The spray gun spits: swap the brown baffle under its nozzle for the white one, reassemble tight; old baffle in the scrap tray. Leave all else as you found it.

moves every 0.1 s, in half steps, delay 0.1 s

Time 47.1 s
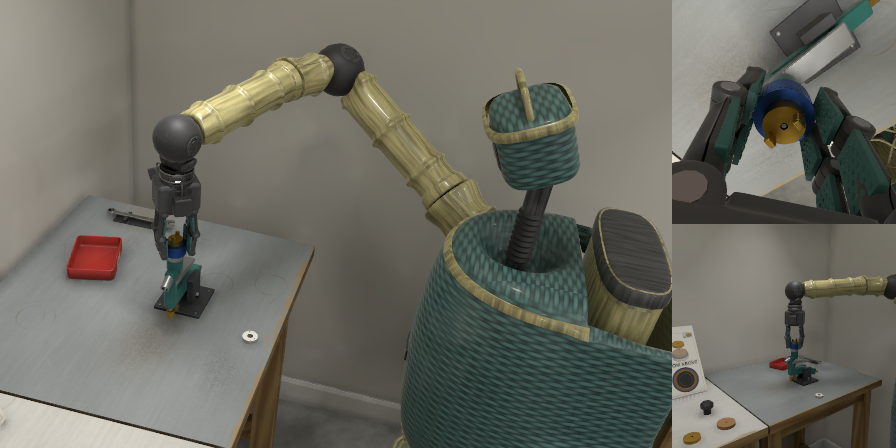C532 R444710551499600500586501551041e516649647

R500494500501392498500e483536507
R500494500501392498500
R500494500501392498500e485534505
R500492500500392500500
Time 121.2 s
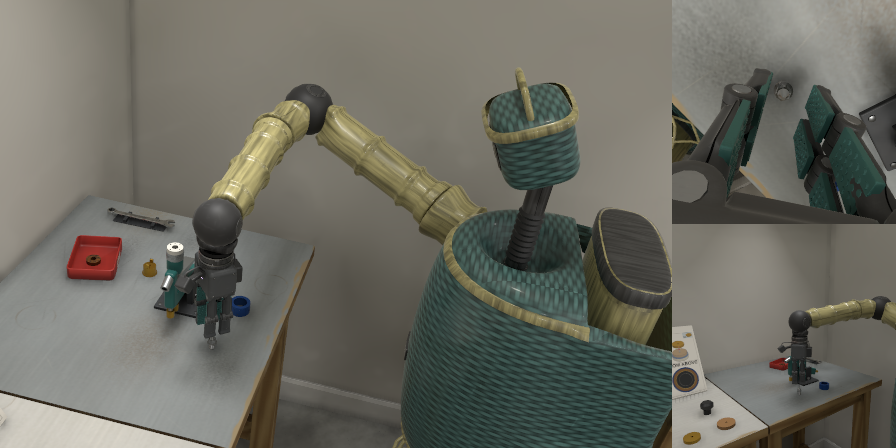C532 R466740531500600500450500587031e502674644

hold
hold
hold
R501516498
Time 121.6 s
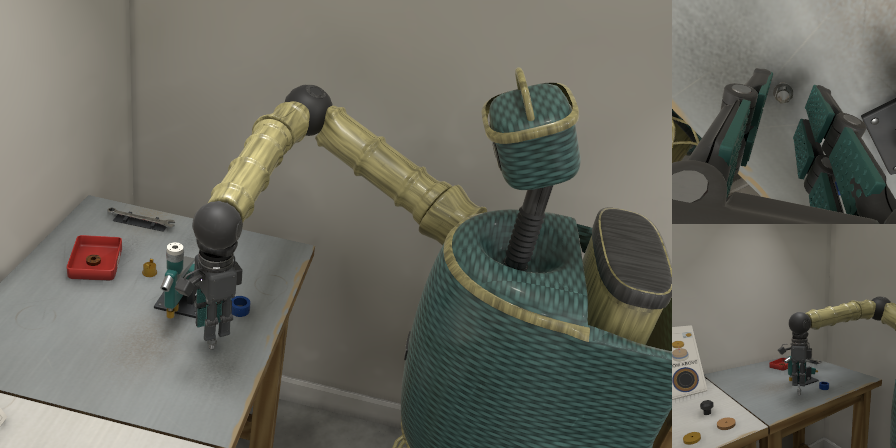C532 R466741531500600500450500587031e502674644

R501534498500502500500
R501534498
R500522500e496518505
R500512500e497514503
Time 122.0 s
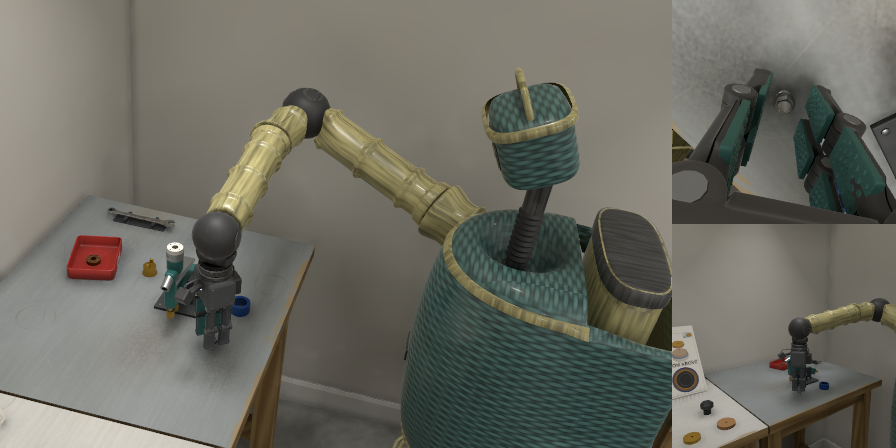C532 R466747531500600500451500587031e501676644

R500508500
hold
hold
R500500500500500500470
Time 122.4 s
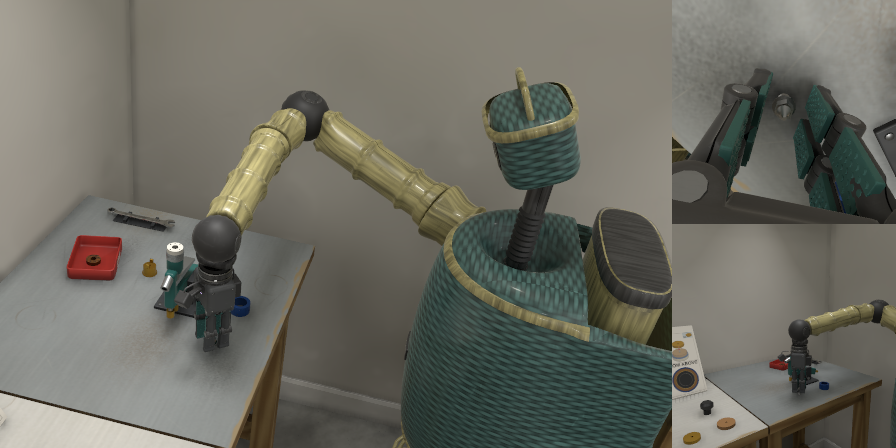C532 R466748531500600500451500587031e500678644

hold
hold
hold
hold
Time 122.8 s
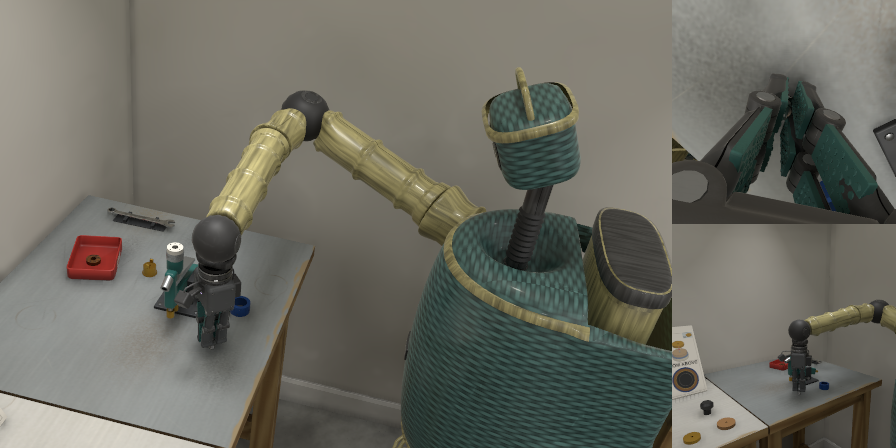C532 R466748531500600500451500587007e500678644

hold
R500472500
R500442500e510472502
R494418504e514466503
R488410510500496500500e518462504
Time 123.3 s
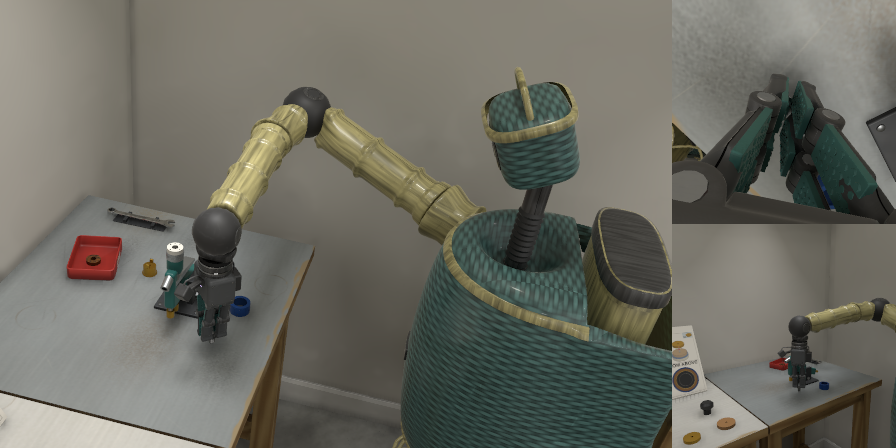C532 R466742531500600500451500587007e501675644

R479404518500492500500e520462509
R470402523500490500500e520464509
R464404529500490500500e519466507
R462406533500490500500e518470504
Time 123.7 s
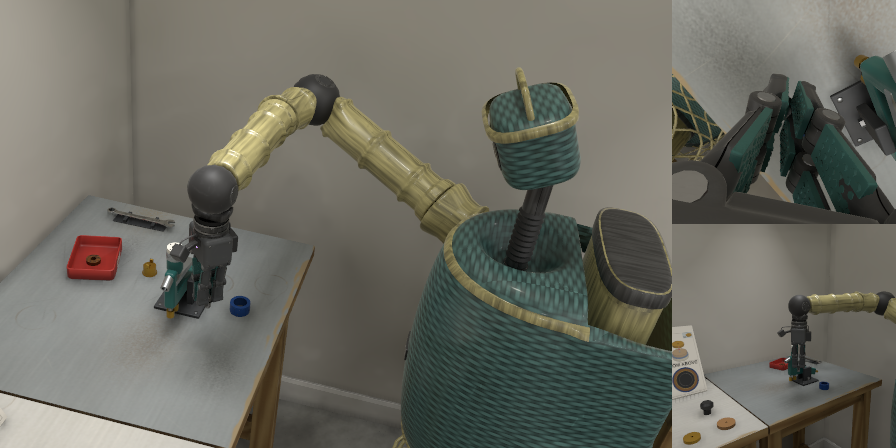C532 R462722535500600500447500585007e505667646

R459410536502490501500e516472504
R457412537502490501500e515474501
R453430541500490500500e510484502
R451454542500490500500e507494505
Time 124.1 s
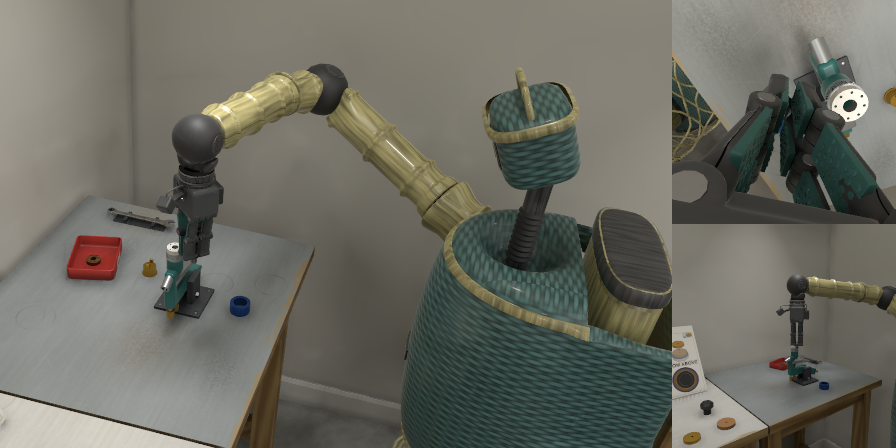C532 R453702543500600500441500581007e509661647

R457490537e502506507
R469522527502496501500
R483532513
R494524504
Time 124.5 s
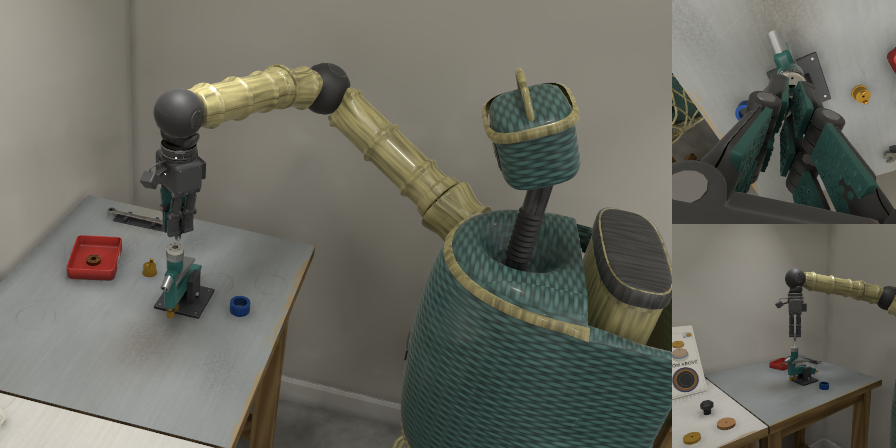C532 R445699551500600500437500577007e510662649

R500514500
R501508498
hold
hold
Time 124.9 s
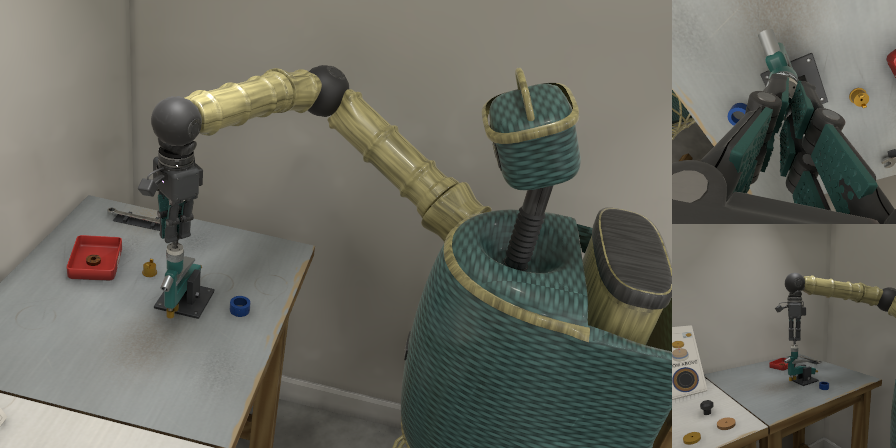C532 R444703551500600500436500577007e510663649

hold
R502506501
R500510500
R500510500
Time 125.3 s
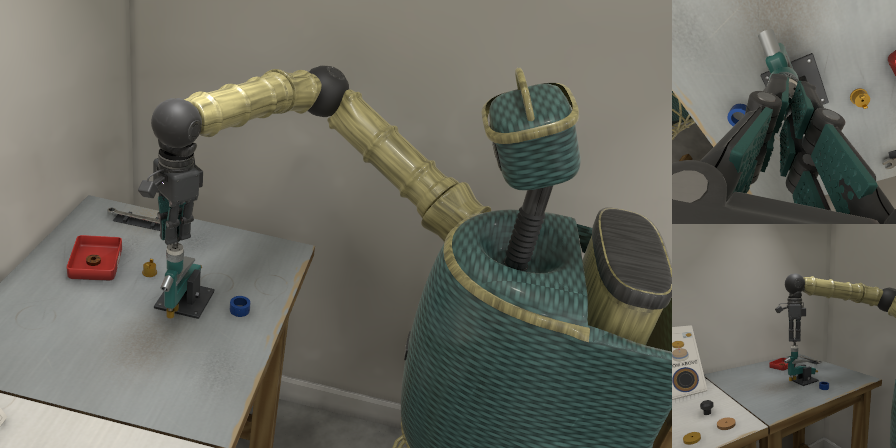C532 R444704551500600500436500577007e510664649

R500506500
hold
hold
hold
R501506498
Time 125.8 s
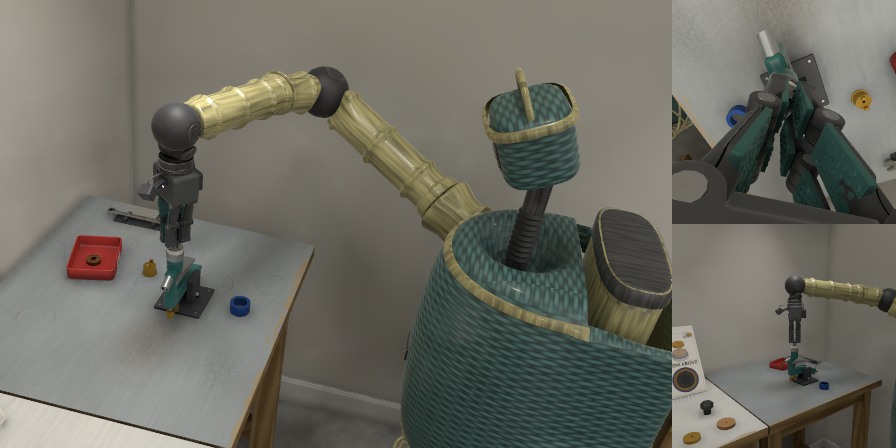C532 R444705551500600500436500577007e510664650

R501514498
R500514500e495514502
R500508500e497512503
hold
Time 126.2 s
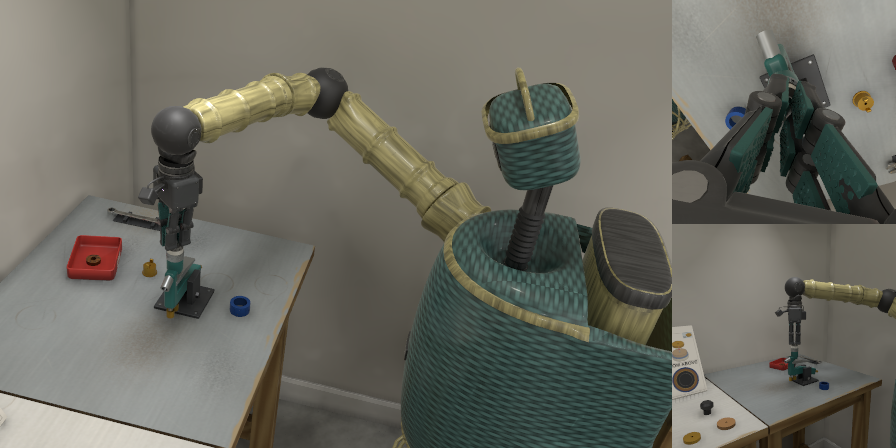C532 R444707551500600500436500577007e509665650

hold
R500506500500542500500
R500506500500586500500e511476500
R501506498500606500500e511474498
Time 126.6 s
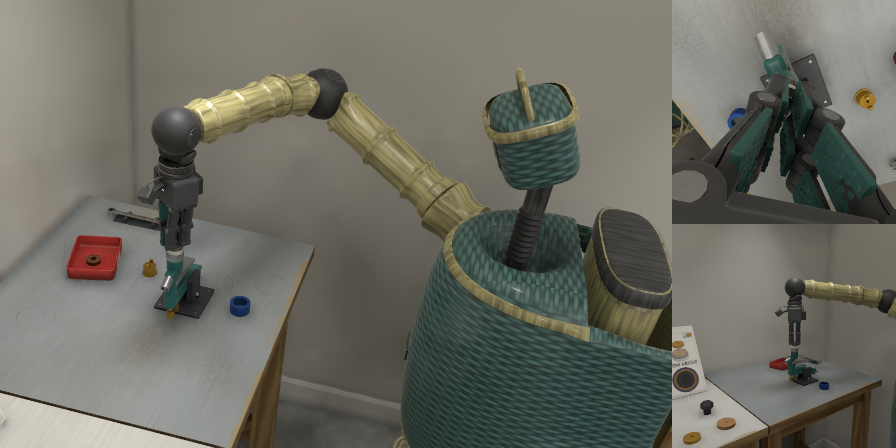C532 R444707551500600500446500584007e510665650

R501504498500608500500
R501504498502606501500e513468494
R501504498502606501500
R501504498500606500500e513468494
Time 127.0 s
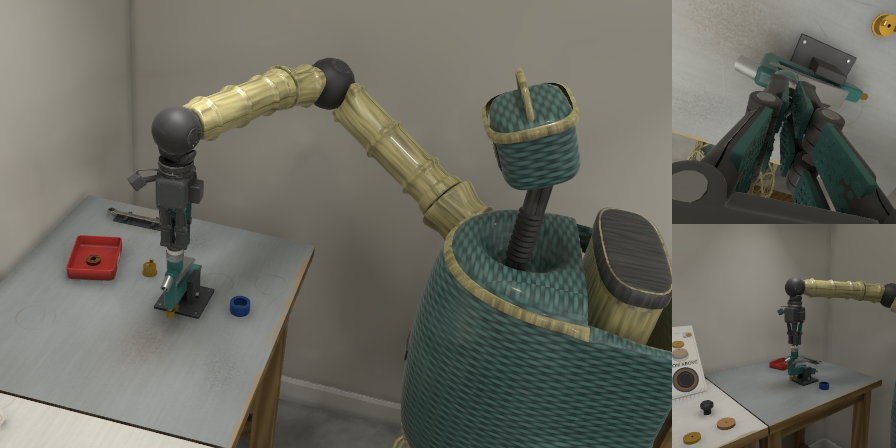C532 R444707551500600500520500598007e512658649

R501504498500608500500e512468491
R501504498502606501500
R501504498502606501500e515464488
R501504498502606501500
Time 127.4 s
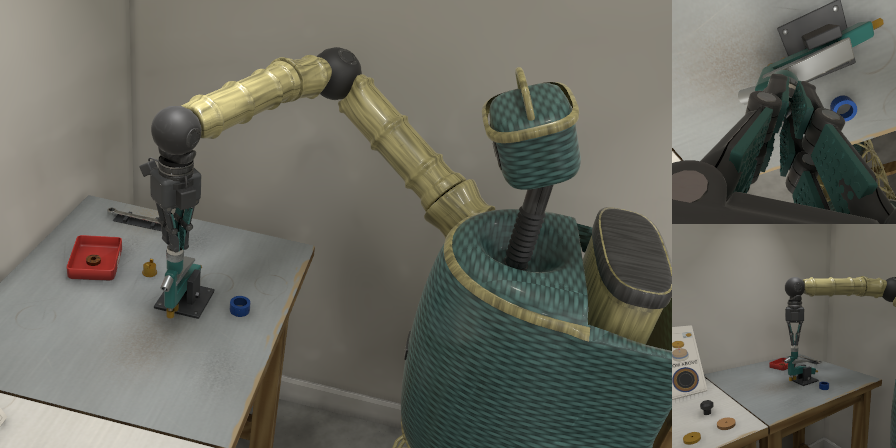C532 R444707551500600500584500555007e515650647

R501504498500606500500e516464486
R501504498502606501500
R501504498502606501500e516460480
R501504498502606501500
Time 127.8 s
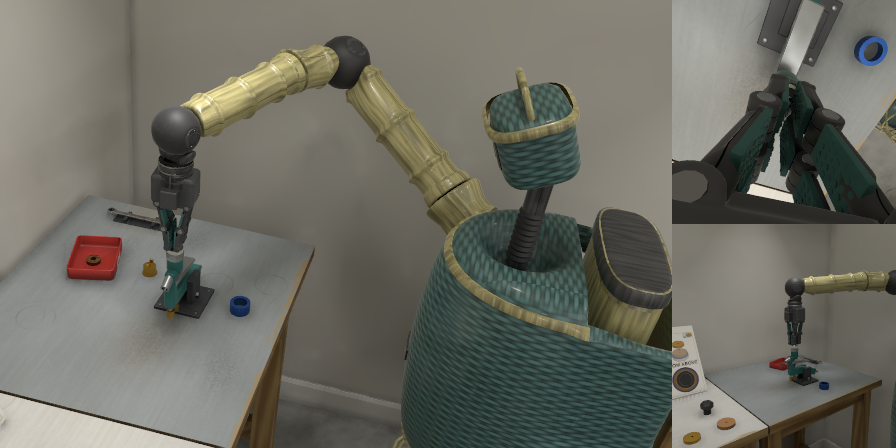C532 R444707551500600500598500480006e519642644

R501504498500606500500e518460479
R501504498502606501500e519460477
R501504498502606501500
R501504498502606501500e522454470
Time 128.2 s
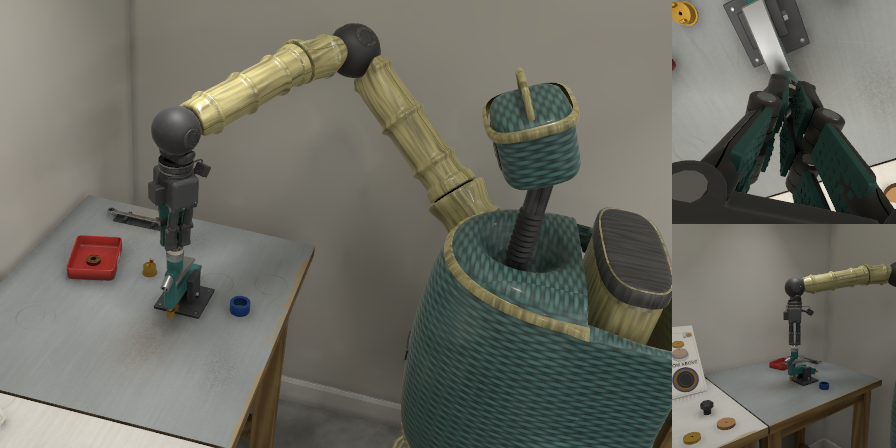C532 R444707551500600500555500416006e523633639

R501504498502606501500
R501504498500606500500e522454463
R501504498502606501500
R501504498502606501500e525452456
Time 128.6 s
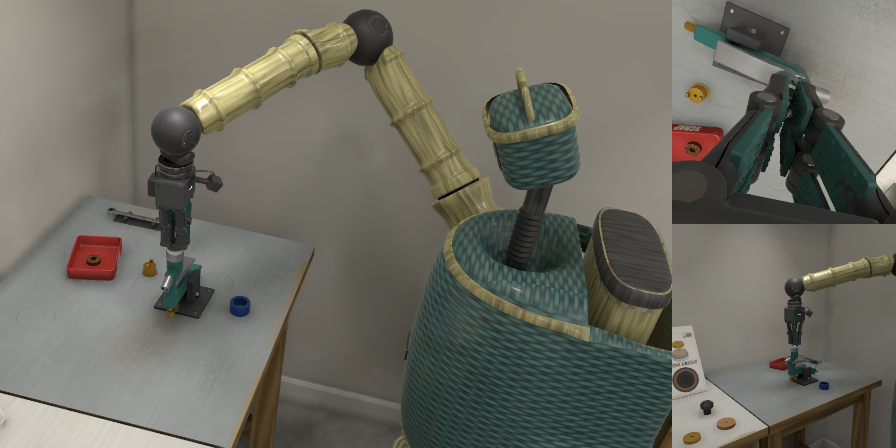C532 R444707551500600500479500402006e528623632

R501504498502606501500
R501504498502606501500e525454448
R501502498502606501500
R501502498502604501500e527454437
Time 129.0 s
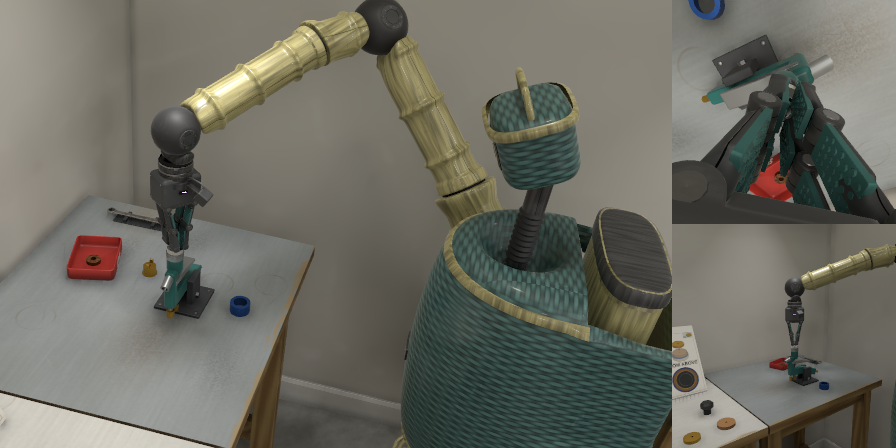C532 R444707551500600500416500446006e533613622

R501502498502606501500
R501502498502606501500e527456425
R501502498502606501500
R501502498502606501500e526462416
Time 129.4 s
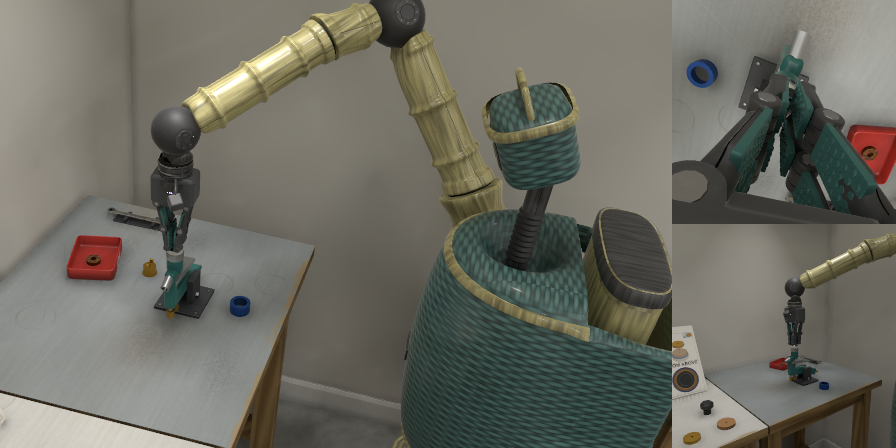C532 R444707551500600499402500521006e539603608

R501502498502598501500
R501502498502562501500
R501502498502522501500
hold
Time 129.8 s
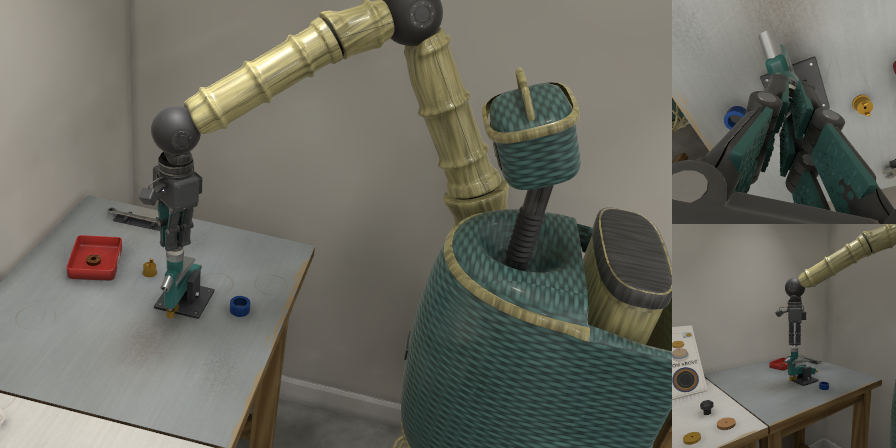C532 R444707551500600499435501576006e544597593

hold
R501502498502498501515
hold
hold
